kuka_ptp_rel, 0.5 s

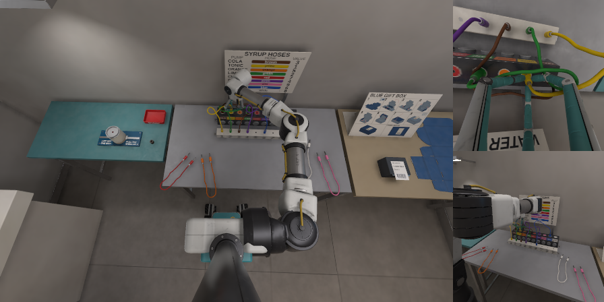R joints 82 14 -95 61 89 -70 -19, 731 -31 145, 7 16 -98, 41 90 17, 15, tips 0 -15 198, 12 8 197, -12 6 198. Torso joints 519. Base. Head 0 68. Camera 35 -5 1168, 37 0 -93, 0 -100 0

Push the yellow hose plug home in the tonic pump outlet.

PTP_REL {A1 0.00, A2 0.02, A3 0.00, A4 0.05, A5 -0.02, A6 0.00, A7 0.03}
GRIP(0.0)
SET_thumb({thumb_x 0.0, thumb_y 10.9, thumb_z -4.1})
SET_index({index_x -11.8, index_y -7.7, index_z -5.5})
SET_middle({middle_x 12.2, middle_y -7.1, middle_z -5.7})
